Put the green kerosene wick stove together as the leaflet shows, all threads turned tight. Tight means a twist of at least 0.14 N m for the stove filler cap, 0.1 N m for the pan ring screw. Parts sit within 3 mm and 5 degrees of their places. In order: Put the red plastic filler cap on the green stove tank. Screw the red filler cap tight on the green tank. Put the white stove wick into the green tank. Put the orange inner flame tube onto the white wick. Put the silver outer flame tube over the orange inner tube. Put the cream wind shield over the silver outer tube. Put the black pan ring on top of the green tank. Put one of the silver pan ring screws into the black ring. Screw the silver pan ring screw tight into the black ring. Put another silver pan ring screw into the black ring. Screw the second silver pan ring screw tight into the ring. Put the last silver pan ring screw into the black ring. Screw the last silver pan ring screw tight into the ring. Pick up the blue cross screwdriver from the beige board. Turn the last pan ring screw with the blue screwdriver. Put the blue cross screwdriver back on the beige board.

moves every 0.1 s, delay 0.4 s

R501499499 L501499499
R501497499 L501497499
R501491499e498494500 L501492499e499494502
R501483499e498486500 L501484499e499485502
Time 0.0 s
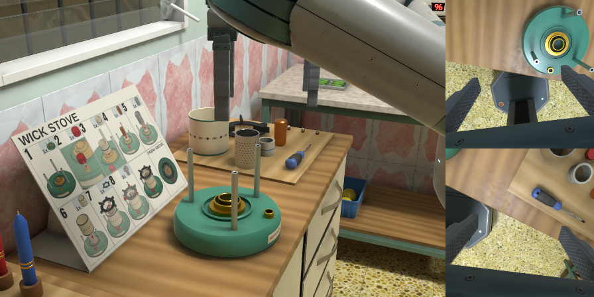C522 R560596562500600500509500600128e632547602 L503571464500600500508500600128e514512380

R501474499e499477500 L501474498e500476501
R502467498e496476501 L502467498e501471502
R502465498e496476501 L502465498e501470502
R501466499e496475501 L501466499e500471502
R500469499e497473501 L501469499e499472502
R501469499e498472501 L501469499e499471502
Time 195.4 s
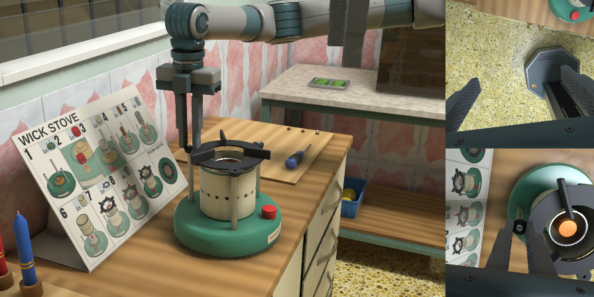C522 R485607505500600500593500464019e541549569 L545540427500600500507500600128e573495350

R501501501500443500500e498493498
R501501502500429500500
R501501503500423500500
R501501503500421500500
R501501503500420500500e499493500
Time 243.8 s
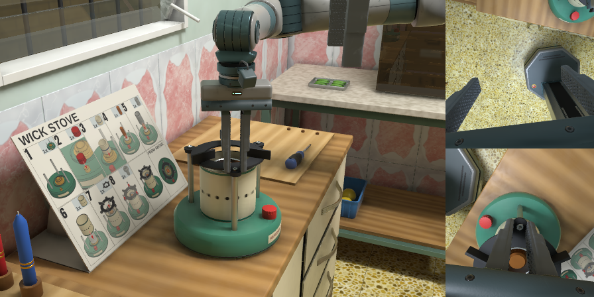C522 R509607475500600500403500474020e538542555 L545540427500600500507500600128e573495350

R502501501500420500500
R502501501500424500500
R502501502500443500500
R502501502500466500493
hold
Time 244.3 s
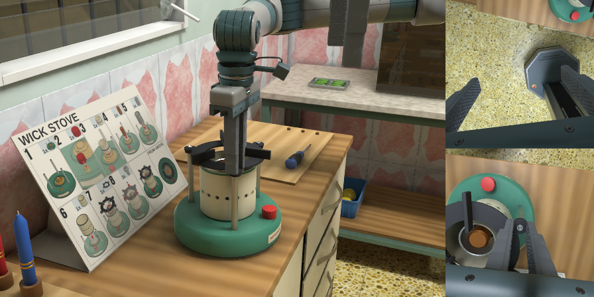C522 R509607474499600500475500403020e538540555 L545540427500600500507500600128e573495350

R501501502
R501501502500499500495
hold
R501501501500500500496
hold
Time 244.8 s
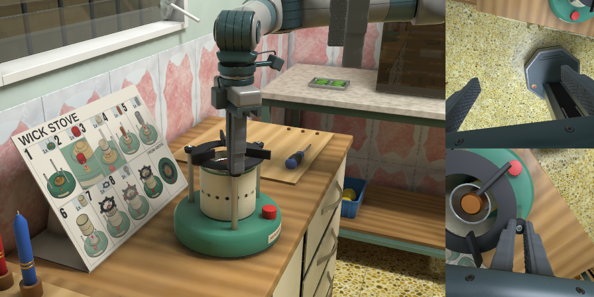C522 R509607474500600500535500406013e538540555 L545540427500600500507500600128e573495350

hold
R501501502500505500500e500499499
R501501502500524500500e500500499
R501501502500547500500
R501501502500566500500
R501501502500576500500e500506497
R501501502500580500500
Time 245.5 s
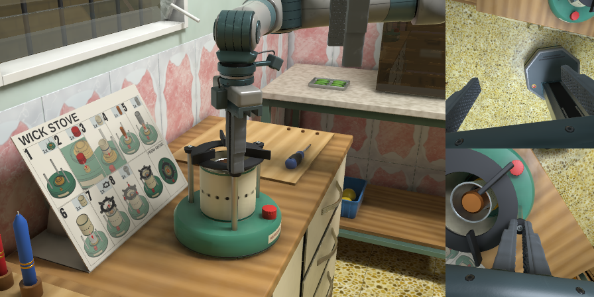C522 R509607474500600500534500406010e538539555 L545540427500600500507500600128e573495350

R501501502500581500500
R501501502500582500500e500505497
R501501502500582500500
R501501502500582500500
R501501502500581500500
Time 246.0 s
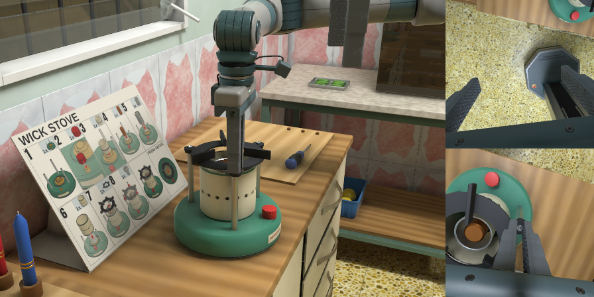C522 R509607474500600500443500418010e538541555 L545540427500600500507500600128e573495350

R501501502500581500500
R501501502500581500500e501508498
R502501502500582500500
R502501502500582500500
R502501502500582500500
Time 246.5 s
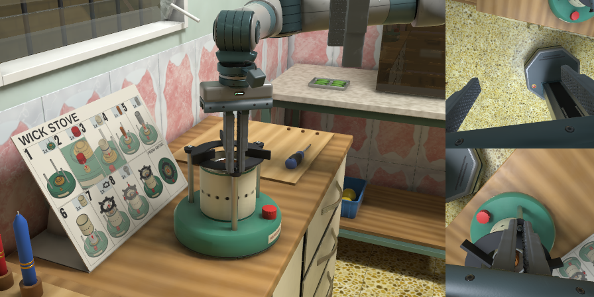C522 R509607474500600500400500499010e538543554 L545540427500600500507500600128e573495350

R502501502500581500500e501510496
R502501502500581500500
R502501502500581500500
R502501502500582500500e502512497
R502501502499582500500
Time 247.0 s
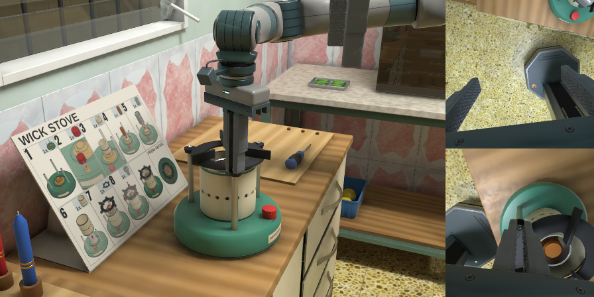C522 R509607474500600500450500587010e539546554 L545540427500600500507500600128e573495350

R502501502499582500500
R501501502499581500500e502512497
R502501502500581500500
R501501502500578500500
R501501502500559500500
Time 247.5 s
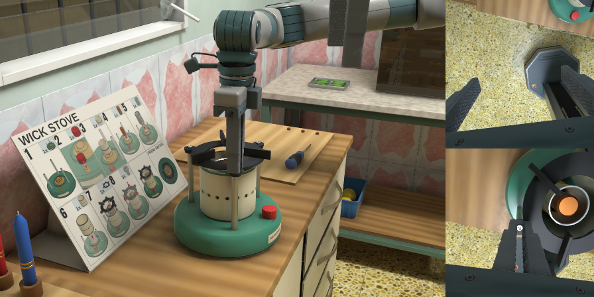C522 R509607474499600500551500586009e539550554 L545540427500600500507500600128e573495350

hold
hold
hold
hold
hold
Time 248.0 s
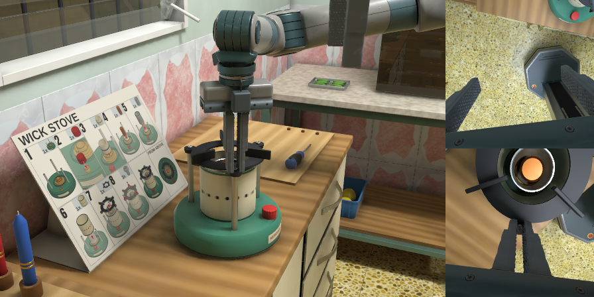C522 R509607475500600500600500505010e540554553 L545540427500600500507500600128e573495350

R502501501500502500512
hold
hold
hold
hold
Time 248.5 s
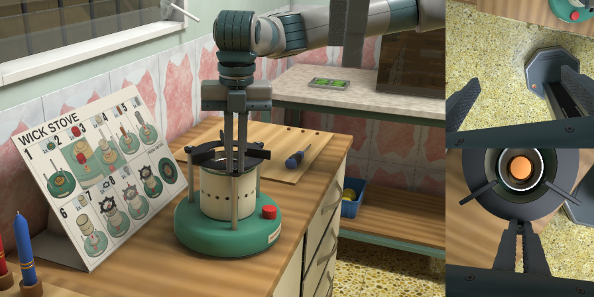C522 R509607475500600500600500500010e540554552 L545540427500600500507500600128e573495350

hold
R501492501
R502482502500499500500
R504464508501495499500e494469503
R507451517503489498536e492445510
R514457532507479495500e493432519
R520472545510470493500e497432525 Le498502501
